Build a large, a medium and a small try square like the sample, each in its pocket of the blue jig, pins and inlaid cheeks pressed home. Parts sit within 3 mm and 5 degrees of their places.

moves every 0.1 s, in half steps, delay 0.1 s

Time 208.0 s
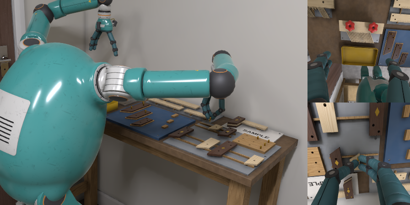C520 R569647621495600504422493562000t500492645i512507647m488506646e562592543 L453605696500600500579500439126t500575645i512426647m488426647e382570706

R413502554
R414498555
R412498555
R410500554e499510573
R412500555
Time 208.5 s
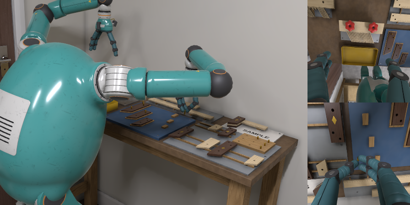C520 R541647638494600503422493562000t500492645i512507647m488506646e563597564 L453606696500600500579500439126t500575645i512426647m488426647e382570706

R412498555
R412498555
R413500554
R413500554
R418502550
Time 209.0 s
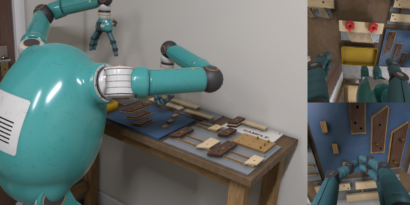C520 R519647651494600503422493562000t500492645i512507647m488506646e560600582 L453606696500600500579500439126t500575645i512426647m488426647e383570706

R427506545
R451518530e477506546
R475528516
R491524505
R497514500
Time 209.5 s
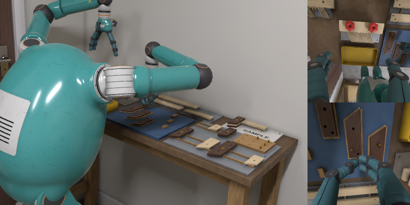C520 R505651660494600503422493562000t500492645i512507647m488506646e553603598 L453606696500600500579500439126t500575645i512426647m488426647e383570706

hold
hold
hold
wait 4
R500504497
R498508496
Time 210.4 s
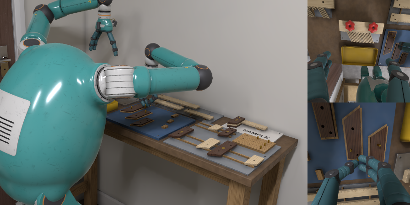C520 R505652660493600503422493562000t500492645i512507647m488506646e553604598 L453606696500600500579500439126t500575645i512426647m488426647e382570706

R498510496
R498510499
R500508500
R500506500
R500504500
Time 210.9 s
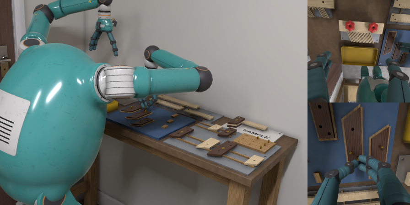C520 R504654659493600503422493562000t500492645i512507647m488506646e553605598 L453606696500600500579500439126t500575645i512426647m488426647e382570706

R500504500
hold
hold
hold
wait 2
R500502500t500506497i500494498m500497499
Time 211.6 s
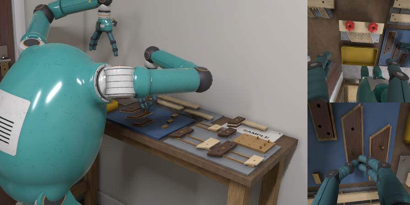C520 R505655659493600503422493562000t500492645i512507647m488506646e553606598 L453606696500600500579500439126t500575645i512426647m488426647e382570706

R500504500
Rt500502499i500498499m500499499
Rt500498501i500501500m500502501
Rt500496501i500502500m500504501
Rt500495501i500503500m500505501
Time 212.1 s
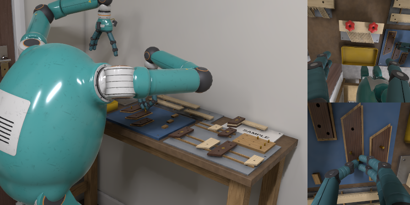C520 R505656659493600503422493562000t500492645i512509647m488505645e553606598 L453606696500600500579500439126t500575645i512426647m488426647e382570706

Rt500495500i500504499m500506500
Rt500496500i500505499m500506500
Rt500497500
Ri500502500m500503501
hold
